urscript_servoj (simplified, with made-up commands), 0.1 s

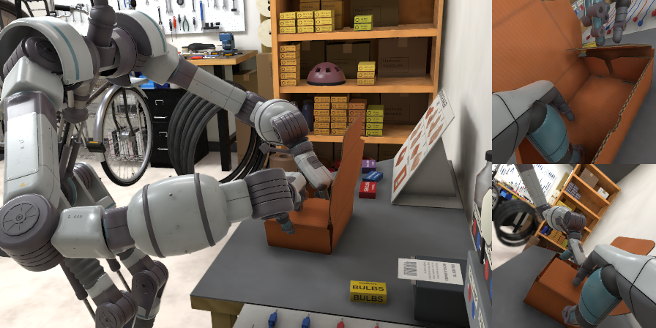R joints 63 45 -38 91 115 -68 -69, 692 -152 106, 2 47 -88, 3 88 47, 26, tips 21 25 153, 22 90 154, 9 54 93. L joints 71 39 -62 109 39 -65 33, 698 43 22, 0 -1 -100, -87 50 -1, 32, tips 21 -21 152, 22 -94 154, 9 -54 92. Torso joints 460. Base. Camera 993 -1142 591, -36 87 -32, 93 37 -6
right: servoj([1.0998, 0.7878, -0.6698, 1.5946, 2.0030, -1.1860, -1.1993])
right: rq_move(199)
right: set_thumb([0.021, 0.025, 0.153])
right: set_index([0.022, 0.090, 0.154])
right: set_middle([0.009, 0.054, 0.093])
left: servoj([1.2430, 0.6752, -1.0817, 1.9041, 0.6777, -1.1403, 0.5747])
left: rq_move(186)
left: set_thumb([0.021, -0.021, 0.152])
left: set_index([0.022, -0.094, 0.154])
left: set_middle([0.009, -0.054, 0.092])
set_torso([0.460])
set_base([0.000, 0.000, 0.0000])

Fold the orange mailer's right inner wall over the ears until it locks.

right: servoj([1.0956, 0.7512, -0.6840, 1.5804, 2.0087, -1.1552, -1.2156])
right: rq_move(208)
right: set_thumb([0.021, 0.030, 0.153])
right: set_index([0.022, 0.086, 0.154])
right: set_middle([0.009, 0.054, 0.091])
left: servoj([1.2346, 0.6707, -1.0920, 1.8860, 0.6720, -1.1321, 0.5677])
left: rq_move(178)
left: set_thumb([0.022, -0.019, 0.153])
left: set_index([0.022, -0.097, 0.154])
left: set_middle([0.009, -0.054, 0.091])
set_torso([0.459])
set_base([0.000, 0.000, 0.0002])
